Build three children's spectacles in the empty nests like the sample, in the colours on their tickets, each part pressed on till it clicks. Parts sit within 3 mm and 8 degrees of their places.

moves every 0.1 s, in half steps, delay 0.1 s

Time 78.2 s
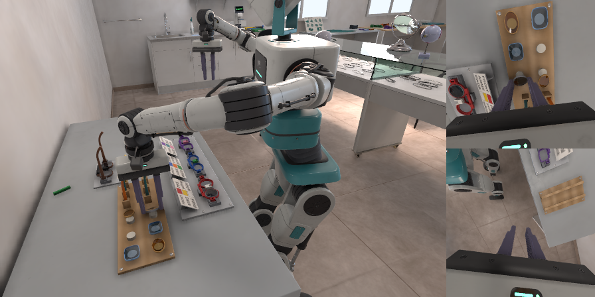C529 R479581572500600500401500517028e528546618 L442629398500600500406500467038e505541363

L503484493
L506484485e509488495
L509492480
L506504487
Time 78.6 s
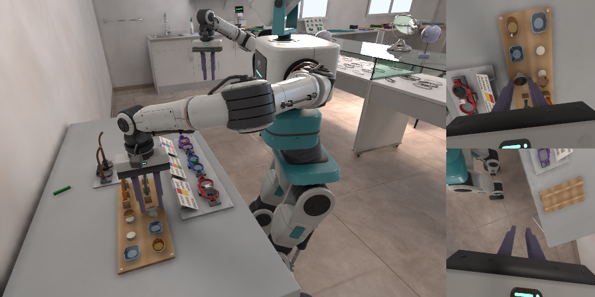C529 R479581572500600500401500517028e528546618 L443626396500600500406500467038e508539362

L502514496
L498516499
L500514500
hold
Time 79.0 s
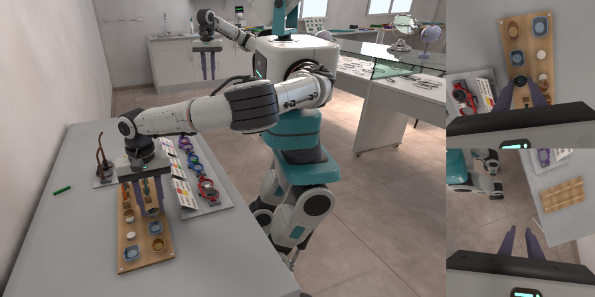C529 R479581572500600500401500517028e528546618 L443628395500600500406500467038e508540361

hold
L503486503
L509466508
L527450524
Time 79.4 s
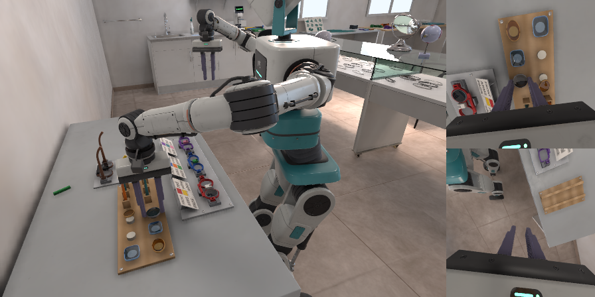C529 R478581572500600500401500517028e528546618 L444628395500600500406500467038e508540361

L544452540
L557468550
L564486558499502497500
L572496566e504488500
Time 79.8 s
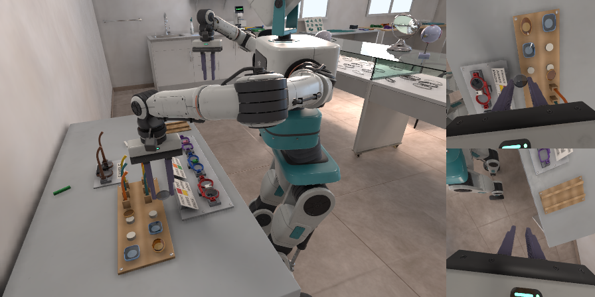C529 R479581572500600500401500517028e528546618 L454618405499600500406499467038e513536359

L576502572e502488501
L575508569e497492503
L570514565
L556516552
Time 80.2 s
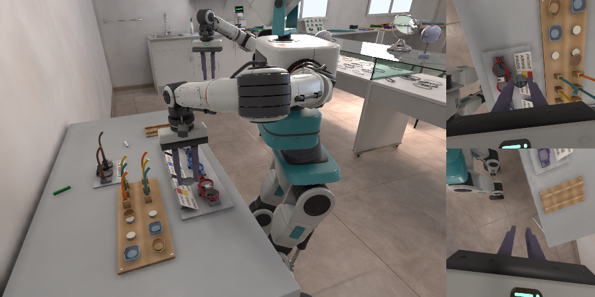C529 R479581572500600500401500517028e528546618 L469619418500600499405499468038e512534360

L543516538
L525520522
L512520512
L504514506
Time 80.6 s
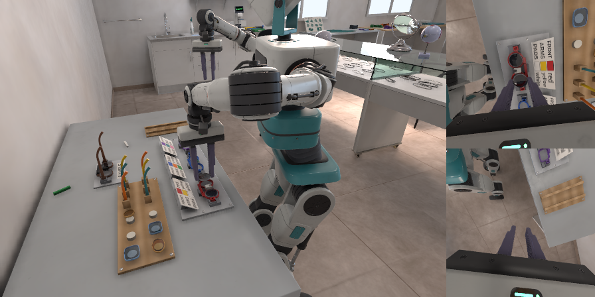C529 R479581572500600500401500517028e528546618 L479623427500600499405500468038e508535362

hold
hold
L500498500502500501500
hold
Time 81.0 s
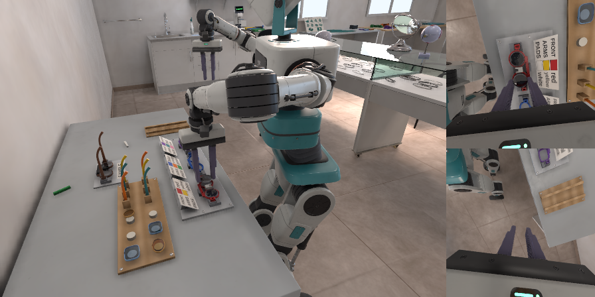C529 R479581572500600500401500517028e528546618 L479624428500600499405500468038e508535362

hold
L502506496
L501512494
L500512496
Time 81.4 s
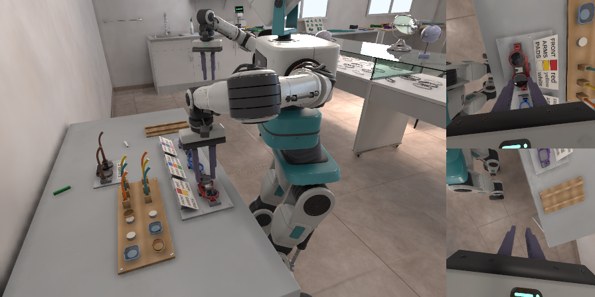C529 R479581572500600500401500517028e528546618 L479625427500600500405500468038e509536361

L500510500
L500508500
L500506500498500499506
hold
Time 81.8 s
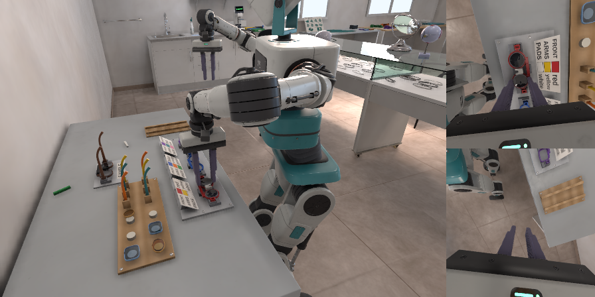C529 R479581572500600500401500517028e528546618 L479627427500600500405500468038e509537361

hold
hold
hold
L500494500
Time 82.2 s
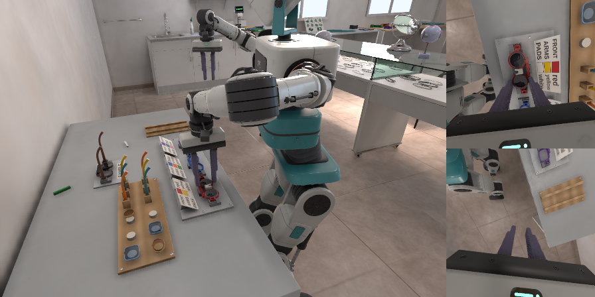C529 R479581572500600500401500517028e528546618 L479627427500600499405500468044e508537362

L500488500500500500482
L500490500
hold
hold
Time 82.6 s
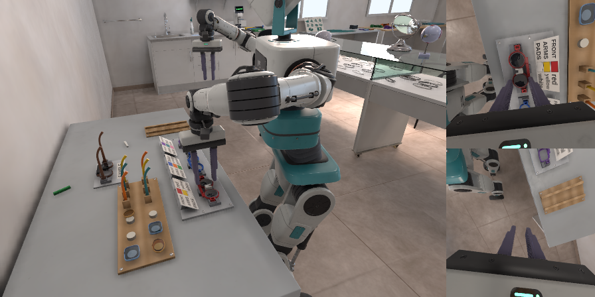C529 R479581572500600500401500517028e528546618 L479626427500600499405500468040e509536362

hold
L498506504
L499510506
L500508504
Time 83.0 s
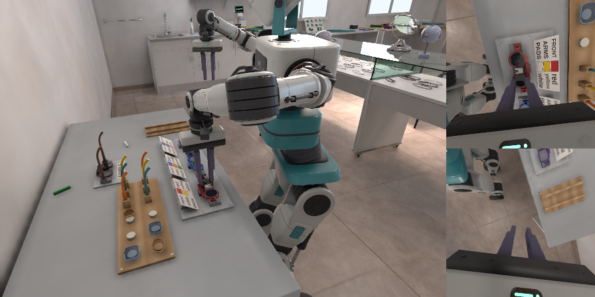C529 R479581572500600500401500517028e528546618 L479626427500600499405500468026e508536362

hold
hold
hold
L500512500
L500520500e498500499
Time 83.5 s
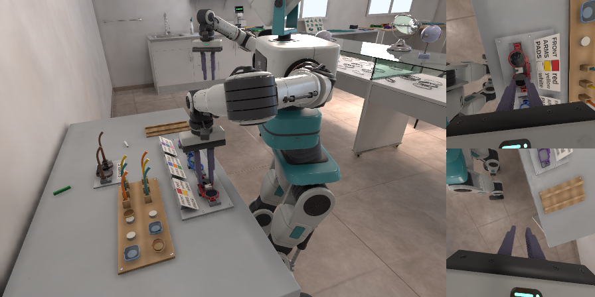C529 R479581572500600500401500517028e528546618 L479626428500600499405500468026e507536362

L500528500
L500534500
L500534500
L500532500
L500518500
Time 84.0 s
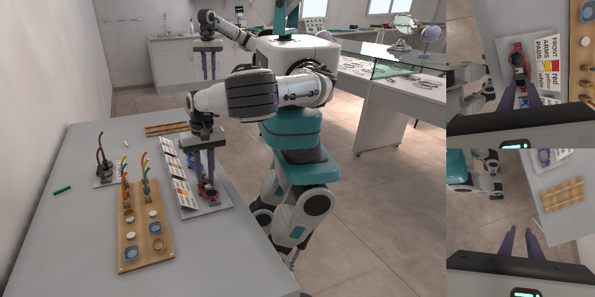C529 R479581572500600500401500517028e528546618 L479627427500600499405499468026e507536363

L500504500
L500502500502500501500
hold
hold
